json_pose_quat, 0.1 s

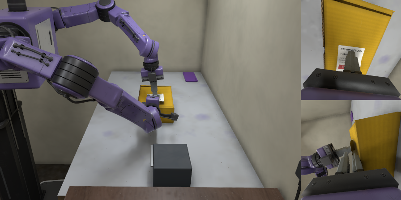R 549 -58 95, 22 97 -9, -2 -9 -100, 14. L 560 19 87, 14 -2 -99, 98 -13 14, 0. Base. Camera 418 -1005 548, 11 90 -43, 99 -11 1
{"right": {"position": [0.549, -0.058, 0.095], "rotation": [0.671, -0.733, 0.082, -0.076], "gripper": 0.014}, "left": {"position": [0.560, 0.019, 0.087], "rotation": [0.051, 0.752, 0.656, 0.047], "gripper": 0.000}, "base": [0.000, 0.000, 0.000]}

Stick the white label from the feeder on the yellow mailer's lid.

{"right": {"position": [0.549, -0.060, 0.095], "rotation": [0.671, -0.733, 0.084, -0.075]}, "left": {"position": [0.561, 0.019, 0.085], "rotation": [0.050, 0.752, 0.656, 0.046]}}
